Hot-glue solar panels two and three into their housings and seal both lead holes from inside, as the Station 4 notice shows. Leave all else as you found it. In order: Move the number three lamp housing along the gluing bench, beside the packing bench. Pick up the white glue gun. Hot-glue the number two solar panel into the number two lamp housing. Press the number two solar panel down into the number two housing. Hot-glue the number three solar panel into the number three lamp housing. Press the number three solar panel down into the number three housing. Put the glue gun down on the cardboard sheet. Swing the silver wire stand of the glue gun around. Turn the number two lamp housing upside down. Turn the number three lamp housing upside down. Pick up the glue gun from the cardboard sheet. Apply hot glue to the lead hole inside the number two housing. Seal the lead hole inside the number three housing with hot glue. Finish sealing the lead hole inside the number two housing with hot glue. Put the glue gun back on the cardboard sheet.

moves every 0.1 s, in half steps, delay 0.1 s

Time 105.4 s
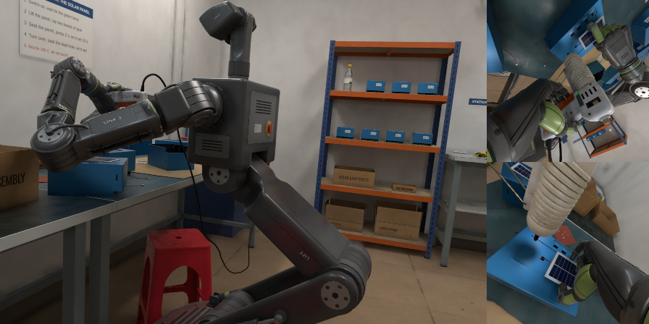C507 R367536582501600502460502408035t515512612i516580610m506545564r490542557l478541552e445500619 L400494552545481587495402481051t515486624i521419625m503420625r488420622l473411609e401524450

hold
L503496503
hold
hold
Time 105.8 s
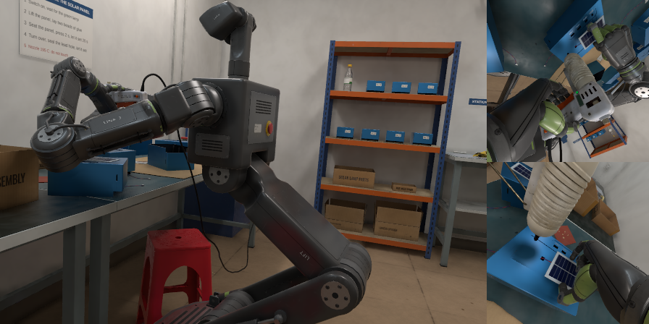C507 R367536582501600502460502408035t515512612i516580610m506545564r490542557l478541552e445500619 L400493552545481587495402481051t515486624i521419625m504420625r487420622l473411609e401524451

hold
hold
hold
hold
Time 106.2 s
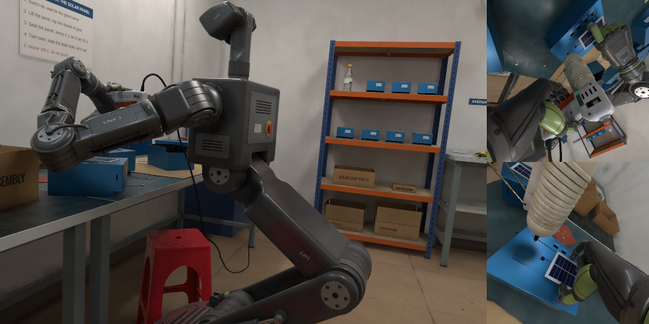C507 R367536582501600502460502408035t515512612i516580610m506545564r490542557l478541552e445500619 L400493552545481587495402481051t515486624i521419625m504420625r487420622l473411609e401524451

L503502501500502500500
L501508502
L501506502
L503500501501500502500
hold
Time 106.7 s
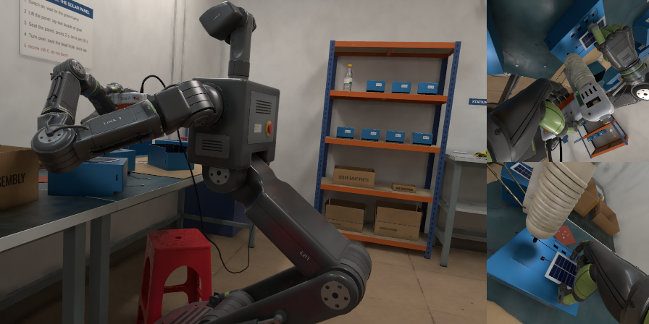C507 R367536582501600502460502408035t515512612i516580610m506545564r490542557l478541552e445500619 L400495552545481587495402482051t515486624i521419625m504420625r487420622l473411609e401525451

hold
L493496503
L484496507t500482497i500511499m501508498r500503500l500499500
L481496511t502467492i500519497m501512497r500505499l500501500
